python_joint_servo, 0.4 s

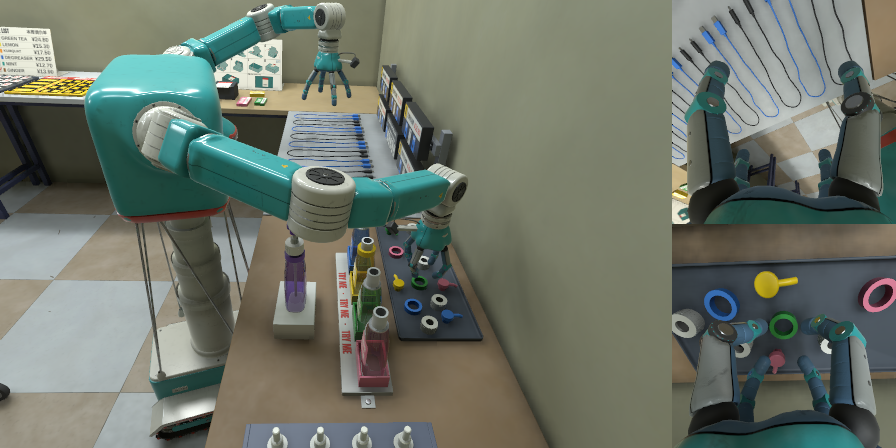R joints 65 67 -66 75 89 -81 -5, 526 -439 61, 0 0 -100, 89 45 0, 49, tips 0 -31 123, 31 0 123, 0 31 123, -31 0 123. L joints 105 49 -74 91 -70 97 -25, 463 139 293, 0 0 -100, 0 -100 0, 126, tips 0 73 123, 73 0 123, 0 -73 123, -73 0 123. Torso joints 414. Base. Camera 118 -954 602, 28 77 -57, 95 -31 5
right.servo_j([1.130, 1.170, -1.160, 1.317, 1.552, -1.422, -0.092])
right.gripper.move(0.049)
right.move_thumb(0.000, -0.031, 0.123)
right.move_index(0.031, 0.000, 0.123)
right.move_middle(0.000, 0.031, 0.123)
right.move_ring(-0.031, 0.000, 0.123)
left.servo_j([1.834, 0.857, -1.296, 1.584, -1.219, 1.689, -0.429])
left.gripper.move(0.126)
left.move_thumb(0.000, 0.073, 0.123)
left.move_index(0.073, 0.000, 0.123)
left.move_middle(0.000, -0.073, 0.123)
left.move_ring(-0.073, 0.000, 0.123)
torso.move(0.414)
base.move(0.000, 0.000, 0.000)

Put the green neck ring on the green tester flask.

right.servo_j([1.105, 1.142, -1.203, 1.289, 1.545, -1.354, -0.099])
left.servo_j([1.835, 0.857, -1.296, 1.584, -1.218, 1.690, -0.429])
